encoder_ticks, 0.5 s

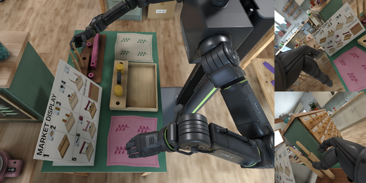R joints 53 38 -73 67 0 21 146, 651 -104 923, 9 98 -18, 100 -9 0, 38, tips 13 13 105, 20 64 105, 5 64 106, -9 34 55, -18 33 50. L joints -56 65 83 127 85 -81 13, 344 453 1085, 0 0 -100, -100 0 0, 81, tips 13 10 103, 18 -89 104, 3 -90 105, -11 -90 102, -24 -88 86. Torso joints 728. Base. Camera 397 559 1644, -6 -47 -88, -100 6 4
2656,2481,1213,2810,2049,2284,3705,38,13,13,105,20,64,105,5,64,106,-9,34,55,-18,33,50,1406,2791,2991,3497,3015,1127,2195,81,13,10,103,18,-89,104,3,-90,105,-11,-90,102,-24,-88,86,728,0,0,2048

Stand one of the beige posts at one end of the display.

2652,2445,1216,2807,2050,2254,3691,19,13,22,105,20,53,105,5,52,106,-9,34,55,-17,33,50,1406,2790,2991,3497,3015,1126,2195,81,13,10,103,18,-89,104,3,-90,105,-11,-90,102,-24,-88,86,728,0,0,2048
